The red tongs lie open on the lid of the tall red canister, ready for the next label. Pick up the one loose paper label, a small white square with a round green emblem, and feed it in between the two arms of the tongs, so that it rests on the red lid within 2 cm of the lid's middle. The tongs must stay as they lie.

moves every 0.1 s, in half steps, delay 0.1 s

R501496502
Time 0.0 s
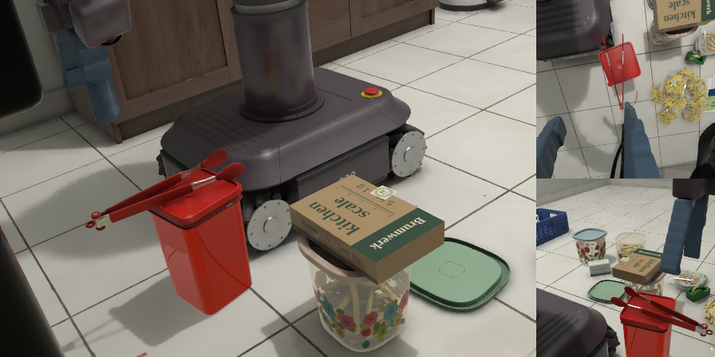C530 R427581452500600500555500417116e432444462

R501498502
R505498497
R512500493498500501500
R522504486496500500500
R529508482496498500500
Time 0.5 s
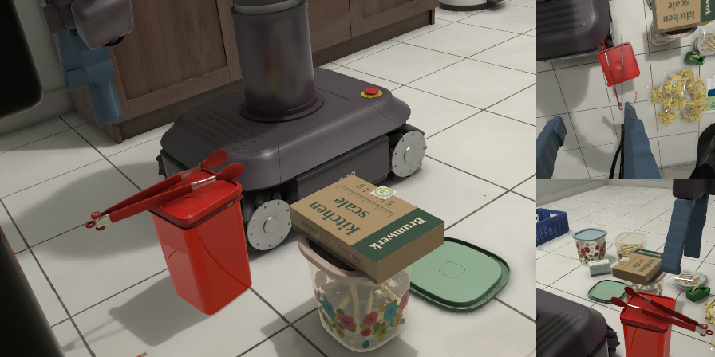C530 R428581451500600500555500417116e433444461

R537510479496498500500
R548512474494498502500
R556514472493498500500
R563516469493498500500
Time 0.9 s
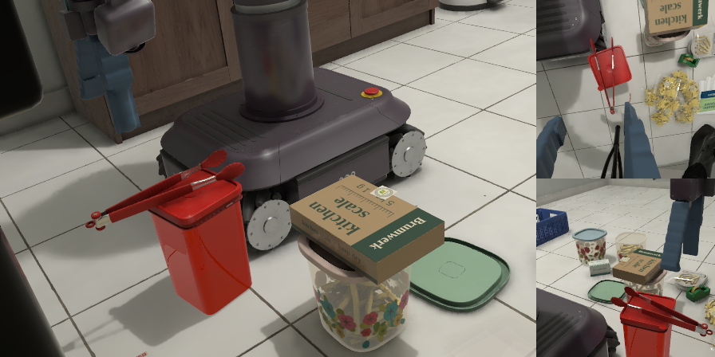C530 R436584446499600496556498417116e440447458

R572518468490498499500
R580520469490498499500
R586520471489498498500
R590520474489496498500
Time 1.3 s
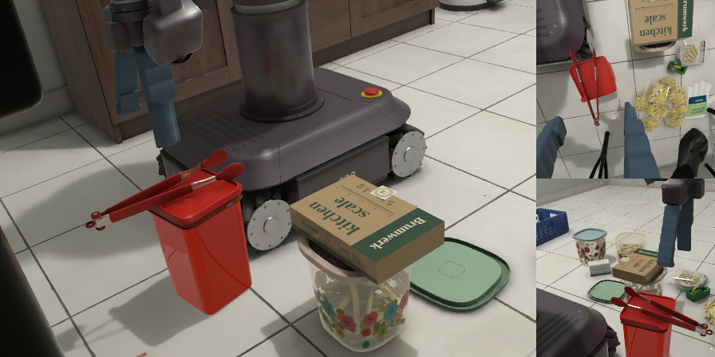C530 R452589439500600491558493419116e453451453

R599520480491496496500
R601520483490496495500
R602520490489496493500e577528498
R605520497490496492500e578532500
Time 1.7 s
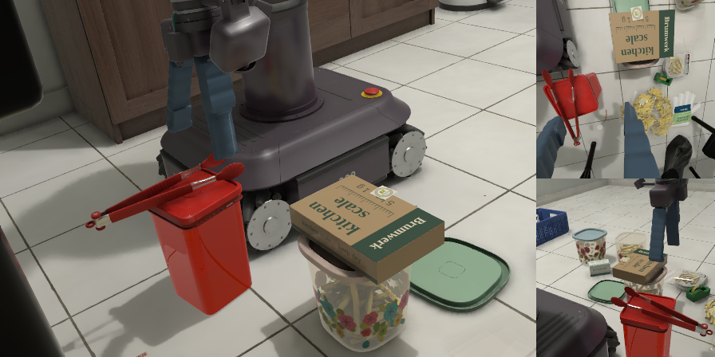C530 R473594433502599484560486421116e470457451

R604518500490498492500e578528507
R601514502489498490500e575526509
R598514509491496489500e571526512
R593514517494496490500e563526514
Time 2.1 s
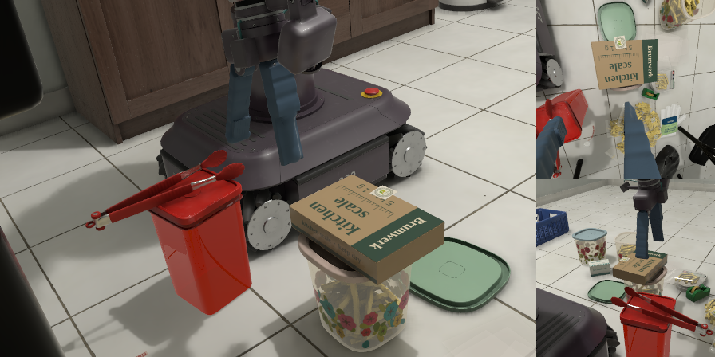C530 R495598433508597477560477423116e488463452

R584510517495496492500e557522516
R580510518495496492500e556522517
R571508522496496490500e546520516
R561506521496498490500e538518516
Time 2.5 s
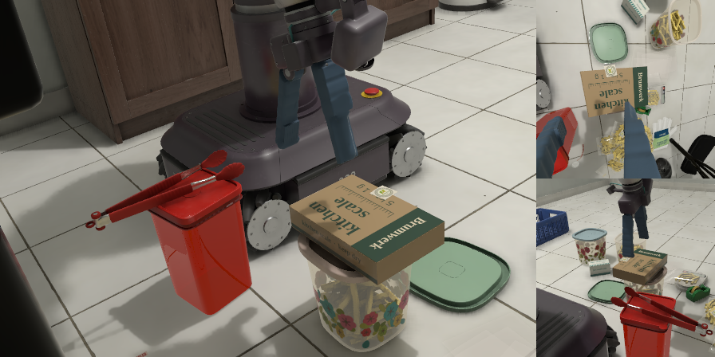C530 R515602437515595474560470426116e502468455

R554504518497498492500e537516514
R544502517498498494500
R533502515498498494500
R525500513
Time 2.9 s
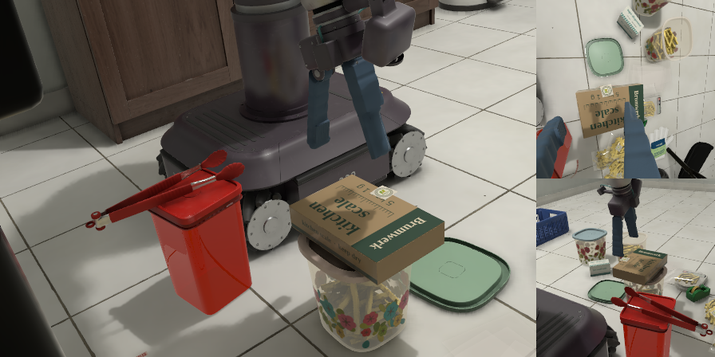C530 R527604441521594473560466427116e510471459

R514498508
R505498504
hold
hold
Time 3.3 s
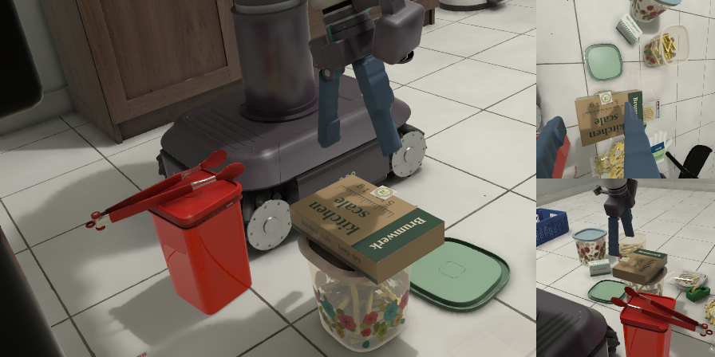C530 R530604442522594473559465428116e512472460

hold
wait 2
R500494500
hold
hold
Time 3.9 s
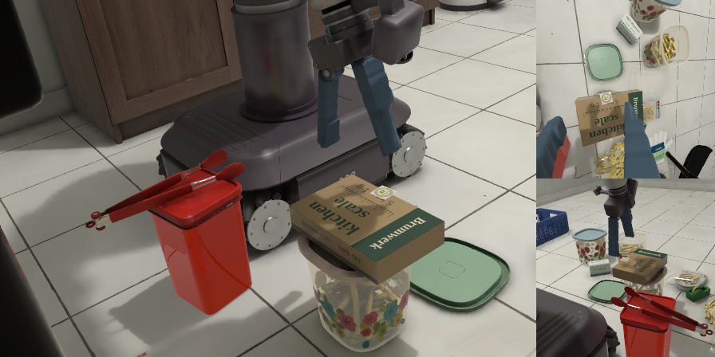C530 R530604442523593473559465428116e512472460

hold
R499500503
R499512503e501516502
R500528500e501532502
R500540500e501544502
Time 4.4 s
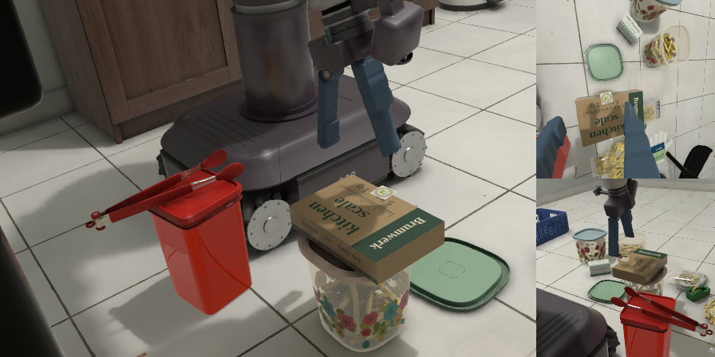C530 R530606443523594473559465428116e512473460

R501540502e501546502
R501536502e501542502
R500528500e500532500
R498514501e501518497
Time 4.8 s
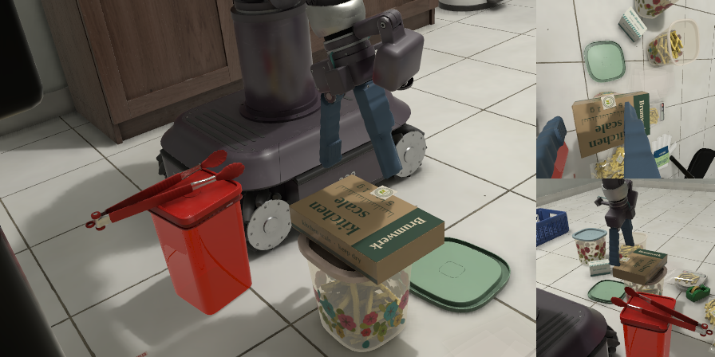C530 R530615442523593473559465428116e512482460

Re501508497
hold
hold
hold
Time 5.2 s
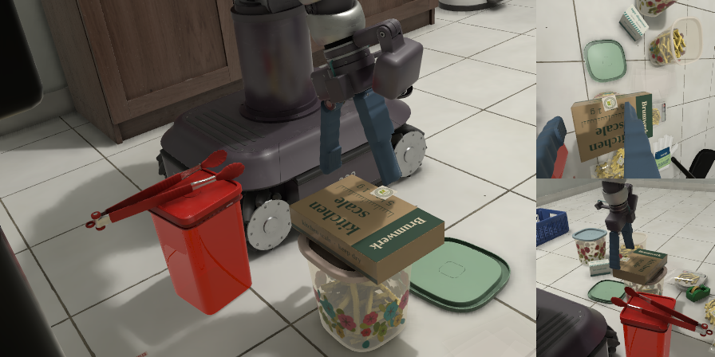C530 R530617443523593473559464428116e512484460

R499496503499500498489
R499496506499500498467
R501496509
R500496512498498501460
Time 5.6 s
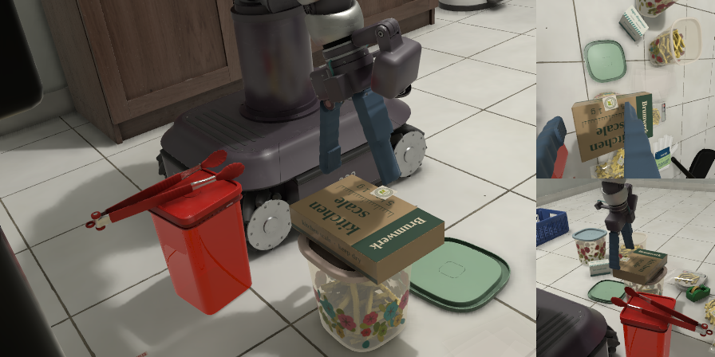C530 R530617443523593472559464428116e512485460

R499496513498498501460
R499496513499500498460
R499496513499500498460
R497498514499500498460
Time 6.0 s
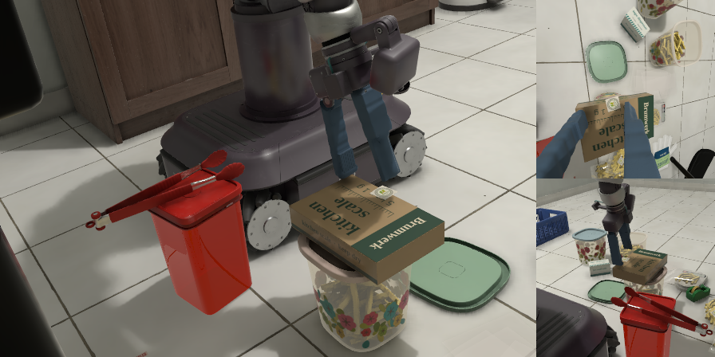C530 R530617445524593472560463429069e512485461

R498504511500500500467
R500510507500500500471
R500520504
R500530504
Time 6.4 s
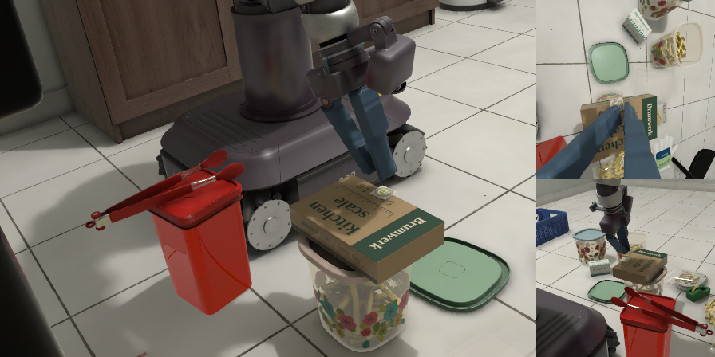C530 R529618447524593471559463429008e512486462

R500528504
R498516501
R499506498
hold
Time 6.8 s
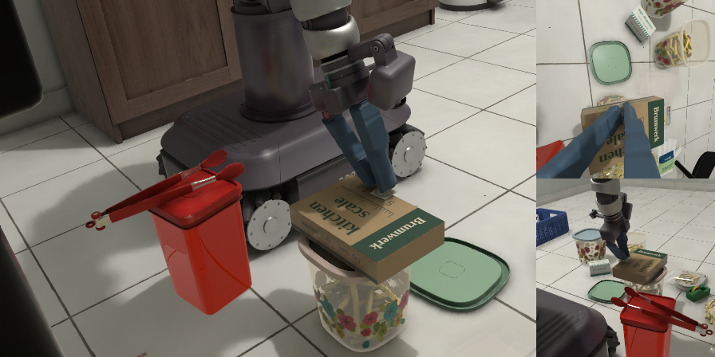C530 R529624448524593472559463429008e511492463

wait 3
R500498500
R500500500
hold
R499500503
